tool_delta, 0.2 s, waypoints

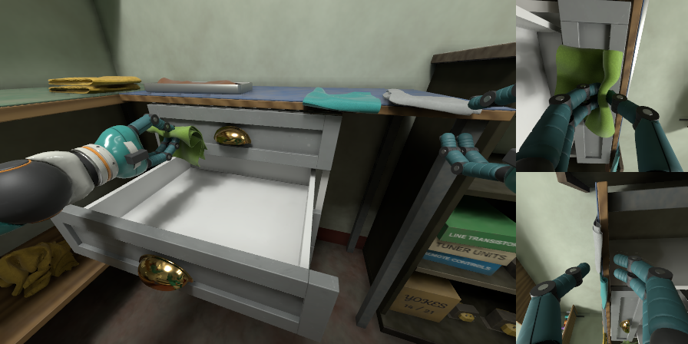R 297 63 258, 12 -7 99, 1 100 7, 34, tips 0 -26 145, 12 25 146, -12 25 146. L -197 123 400, 30 0 95, 1 -100 0, 1, tips 0 11 146, 12 -7 147, -12 -6 148. Base. Head 17 29. Camera 875, 0 48 88, 100 0 0

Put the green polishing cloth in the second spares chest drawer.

R500500500500499500501t500501500i500500500m500500500 L520442522524501500499t500483492i500513494m500513494 B499501500 E500497
